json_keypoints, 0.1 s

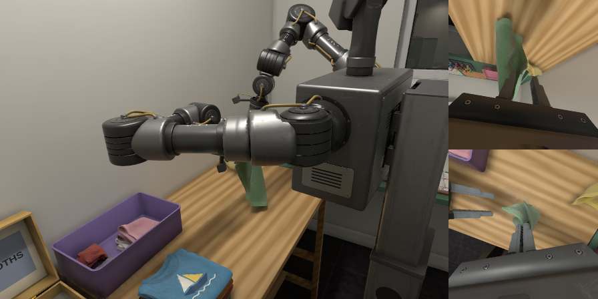R 434 -81 282, 19 16 -97, 64 -77 0, 3. L 437 22 235, 25 -65 -72, 96 28 8, 32. Base. Camera -161 784 662, 59 -71 -37, -78 -63 -4
{"right": {"points": [410.5, -100.1, 397.9, 426.2, -71.9, 281.8, 441.0, -89.5, 281.8]}, "left": {"points": [407.2, 100.0, 321.9, 462.0, 29.8, 237.3, 412.3, 15.1, 233.3]}, "base": [0.0, 0.0, 0.000]}

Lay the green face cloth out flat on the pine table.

{"right": {"points": [410.7, -100.6, 397.8, 426.0, -71.6, 281.7, 441.8, -90.4, 281.7]}, "left": {"points": [382.8, 81.7, 312.8, 450.5, 19.1, 232.2, 406.4, -1.1, 225.6]}}
